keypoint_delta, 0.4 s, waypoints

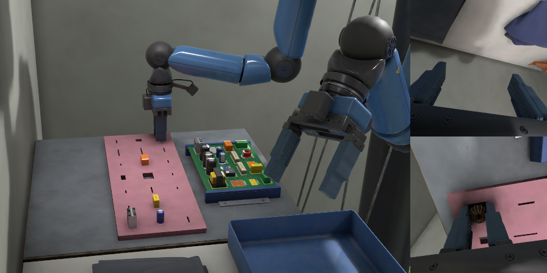R -102 673 1513, 0 100 0, 22 0 -98, 24. L 144 385 729, -43 73 -53, 60 -20 -77, 94. Base. Camera 700, 1 41 91, 100 -3 0

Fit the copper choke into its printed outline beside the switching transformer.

R509458489500501495498501504 L500500500500500500500500500
